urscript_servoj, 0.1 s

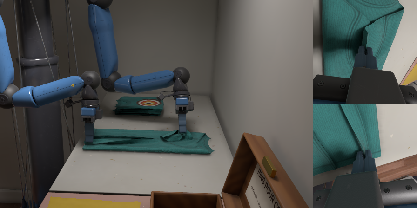R joints -57 -1 109 -14 -109 1, 306 40 33, 18 -14 -97, 76 -61 23, 5. L joints 35 2 105 27 -94 22, 469 368 51, 42 -25 -87, 69 -54 48, 3. Torso joints 687. Base. Camera 1401 -462 580, -76 57 -32, 59 81 2
servoj([-0.9940, -0.0229, 1.9074, -0.2405, -1.8962, 0.0185]) # right
rq_move(242) # right
servoj([0.6131, 0.0300, 1.8352, 0.4637, -1.6386, 0.3888]) # left
rq_move(246) # left
set_torso([0.687])
set_base([0.000, 0.000, 0.0000])

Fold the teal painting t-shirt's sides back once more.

servoj([-1.0119, -0.0216, 1.8857, -0.2585, -1.8862, 0.0339]) # right
rq_move(237) # right
servoj([0.6479, 0.0097, 1.7867, 0.5042, -1.5817, 0.3311]) # left
rq_move(254) # left
set_base([0.000, 0.000, -0.0001])
